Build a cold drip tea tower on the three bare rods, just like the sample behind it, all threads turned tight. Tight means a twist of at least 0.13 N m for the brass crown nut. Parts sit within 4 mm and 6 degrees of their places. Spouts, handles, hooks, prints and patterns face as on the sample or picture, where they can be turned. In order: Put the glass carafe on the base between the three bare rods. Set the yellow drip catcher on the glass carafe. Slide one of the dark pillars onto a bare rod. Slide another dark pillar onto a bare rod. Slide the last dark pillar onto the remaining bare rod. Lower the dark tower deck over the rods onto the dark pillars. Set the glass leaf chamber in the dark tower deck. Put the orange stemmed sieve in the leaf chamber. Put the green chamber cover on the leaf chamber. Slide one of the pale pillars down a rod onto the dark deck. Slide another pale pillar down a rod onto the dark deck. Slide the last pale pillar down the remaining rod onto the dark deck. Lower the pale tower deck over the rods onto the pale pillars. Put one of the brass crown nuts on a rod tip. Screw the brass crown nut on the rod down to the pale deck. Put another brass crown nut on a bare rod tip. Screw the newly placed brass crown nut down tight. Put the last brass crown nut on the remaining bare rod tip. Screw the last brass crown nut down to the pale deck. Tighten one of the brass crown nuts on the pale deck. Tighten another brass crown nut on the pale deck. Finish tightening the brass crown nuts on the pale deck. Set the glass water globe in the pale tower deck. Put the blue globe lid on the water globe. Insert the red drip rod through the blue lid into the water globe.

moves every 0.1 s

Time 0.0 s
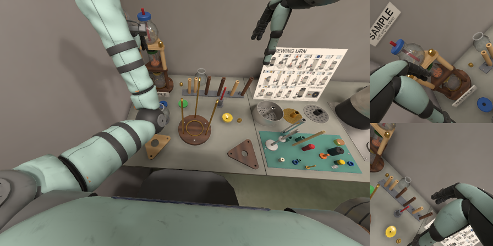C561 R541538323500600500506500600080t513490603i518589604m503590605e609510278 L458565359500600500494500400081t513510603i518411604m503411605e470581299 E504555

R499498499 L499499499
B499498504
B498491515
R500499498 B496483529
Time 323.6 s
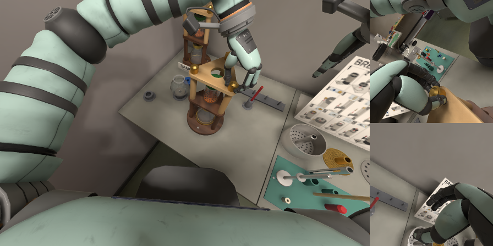C565 R580551313500600500580500560045t512511604i520568605m506568605e617499249 L528559307501600500429501570016t518475604i521446605m505447605e444534314 E504555

Lt499502500i500499500m501498500
Lt498502500i500498500m501497500
Lt498502500i500498500m501496500
Lt497505500i500495500m501493500
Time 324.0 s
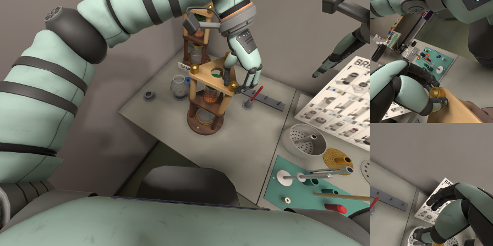C565 R580551313500600500580500560045t512511604i520568605m506568605e617499249 L528559307501600500430501571021t518478604i521444605m506445605e444534314 E504555

Lt496510500i500491500m500489500
Lt496507501m499491500
Lm499495500
Lt498501500
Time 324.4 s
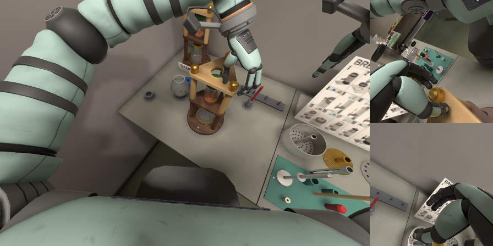C565 R581551313500600500580500560045t512511604i520568605m506568605e617499249 L528559307500600500430501571038t514486605i521436605m506435605e445534314 E504555

Li499500500m500501500
L499499499500497500500
L499499499500482500500
L499498499501467500500
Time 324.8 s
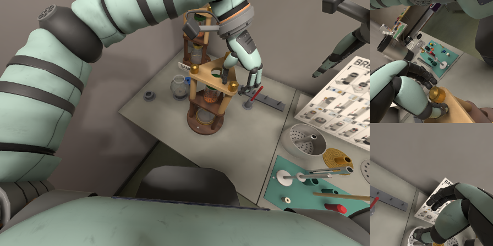C565 R581551313500600500580500560045t512511604i520568605m506568605e617499249 L528559307500600500422500562037t513486604i520436605m506436605e442533314 E504555

L498498499501461500500
L498498498500459499500
L499498498500459499500
L500498499500460500500
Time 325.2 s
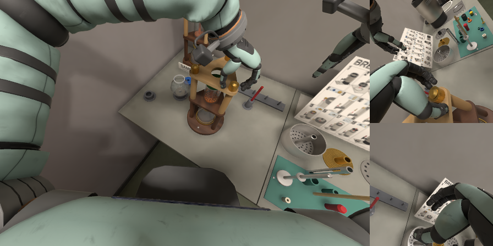C565 R581551313500600500580500560045t512511604i520568605m506568605e618499249 L529559307500600501400500497037t513486604i520436605m506436605e433524312 E504555

L500498499499460500500
L499498499500462499500
L499498499500477499500
L499498499500492499500
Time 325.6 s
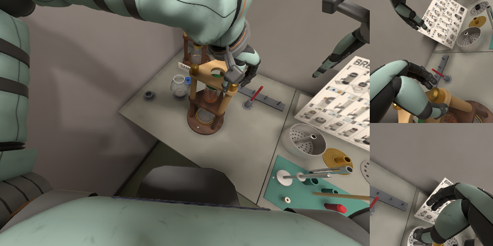C565 R581551313500600500580500560045t512511604i520568605m506568605e617499249 L529559307501600500411501455037t513486604i520436605m506436605e434510308 E504555

hold
hold
Lt499498500i500503500m500503500
Lt499495500i500505500m500505500
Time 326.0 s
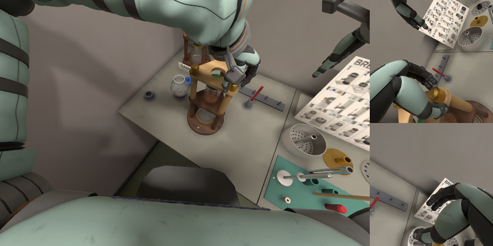C565 R581551313500600500580500560045t512511604i520568605m506568605e617499249 L529559307501600500411501455037t513486604i520436605m506436605e434510308 E504555

L499499499500500501500i500505500m500505500
L498499499t500496500i500505500m500505500
Lt500496500i500506500m500505500
Lt500496500i500505500m500505500
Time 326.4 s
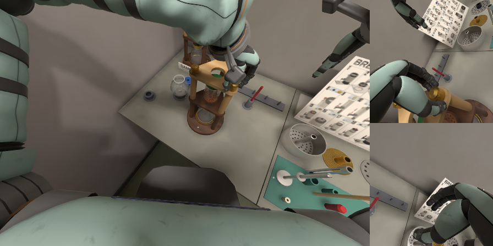C565 R581551313500600500580500560045t512511604i520568605m506568605e617499249 L528559307500600500411500455024t513480604i520444606m506443605e434510308 E504555

Li500506500m500505500
Lt500496500m500505500
Lt500496500i500501499m500500499
Lt500499500i500503499m500502499
Lt501486496i499509497m499508497
Lt503474490i498516495m499515494
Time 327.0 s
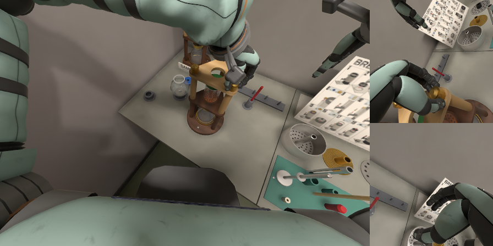C565 R581551313500600500580500560045t512511604i520568605m506568605e617499249 L528559307500600500411500455017t512476604i520447605m505446605e434510308 E504555

L499498499500501500500t504466483i497520492m499519491
L498498499500505500500
L498498498500510500500t504466483i496519492m497519491
L498498497500513500500m494519490
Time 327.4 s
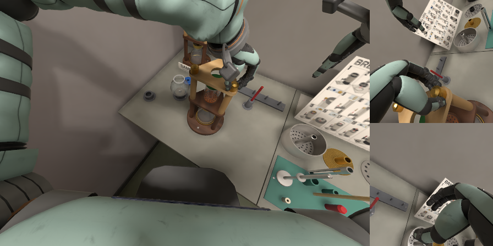C565 R581551313500600500580500560045t512511604i520568605m506568605e617499248 L528559308500600500407500464015t515476604i525449605m510447605e433511308 E504555

L498498497499513500500
L498499496500513500500
L499498496500514500500
L498498496500514500500
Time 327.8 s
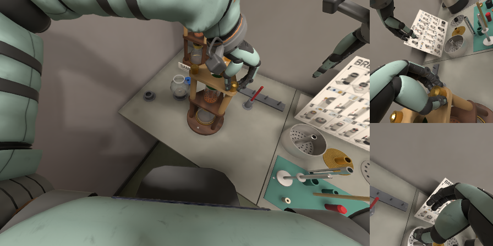C565 R581551313500600500580500560045t512511604i520568605m506568605e617499248 L528559308500600500402500482014t518476604i526451605m509447605e432517310 E504555

L498498497500513500500
hold
L498498496500503500500
L498498496500502500500
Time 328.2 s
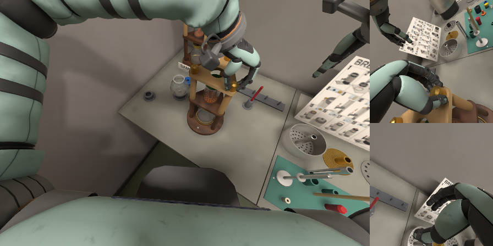C565 R581551313500600500580500560045t512511604i520568605m506568605e617499248 L528559308500600500400500490014t519475604i526451605m508448605e432519311 E504555

hold
hold
L498498496500508500500t498464481i491517492m496519490
L498498496500514500500t498463480i490518492
